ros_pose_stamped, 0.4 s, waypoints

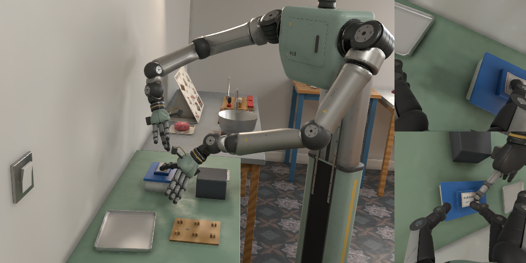R 524 -295 132, 1 54 -84, 56 70 46, 36, tips 0 -28 145, 23 102 129, 0 26 147, -23 101 131. L 617 -133 53, 68 -29 -67, -30 -95 11, 126, tips 0 101 126, 23 -102 129, 0 -102 129, -23 -102 129. Base. Camera 1341 1225 754, -51 -81 -31, -85 52 5
right_pose: {position: {x: 0.5242, y: -0.2953, z: 0.1317}, orientation: {x: -0.280, y: -0.918, z: -0.271, w: 0.076}}
right_gripper: {position: 0.0363}
right_thumb: {thumb_x: 0.0000, thumb_y: -0.0277, thumb_z: 0.1450}
right_index: {index_x: 0.0230, index_y: 0.1024, index_z: 0.1293}
right_middle: {middle_x: 0.0000, middle_y: 0.0263, middle_z: 0.1466}
right_ring: {ring_x: -0.0230, ring_y: 0.1007, ring_z: 0.1310}
left_pose: {position: {x: 0.6172, y: -0.1325, z: 0.0528}, orientation: {x: 0.907, y: -0.116, z: 0.388, w: 0.113}}
left_gripper: {position: 0.1261}
left_thumb: {thumb_x: 0.0000, thumb_y: 0.1005, thumb_z: 0.1259}
left_index: {index_x: 0.0230, index_y: -0.1021, index_z: 0.1288}
left_middle: {middle_x: 0.0000, middle_y: -0.1021, middle_z: 0.1288}
left_ring: {ring_x: -0.0230, ring_y: -0.1021, ring_z: 0.1288}
base: {forward: 0.0000, left: 0.0000, turn_left: 0.000}

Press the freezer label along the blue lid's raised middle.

right_pose: {position: {x: 0.5036, y: -0.3207, z: 0.1726}, orientation: {x: -0.280, y: -0.917, z: -0.272, w: 0.078}}
right_gripper: {position: 0.0722}
right_thumb: {thumb_x: 0.0000, thumb_y: -0.0473, thumb_z: 0.1451}
right_index: {index_x: 0.0230, index_y: 0.1023, index_z: 0.1302}
right_middle: {middle_x: 0.0000, middle_y: 0.0452, middle_z: 0.1466}
right_ring: {ring_x: -0.0230, ring_y: 0.1034, ring_z: 0.1284}
left_pose: {position: {x: 0.5993, y: -0.1537, z: 0.0458}, orientation: {x: 0.907, y: -0.126, z: 0.390, w: 0.093}}
left_thumb: {thumb_x: 0.0000, thumb_y: 0.0989, thumb_z: 0.1289}
left_index: {index_x: 0.0230, index_y: -0.1024, index_z: 0.1286}
left_middle: {middle_x: 0.0000, middle_y: -0.1024, middle_z: 0.1286}
left_ring: {ring_x: -0.0230, ring_y: -0.1024, ring_z: 0.1286}
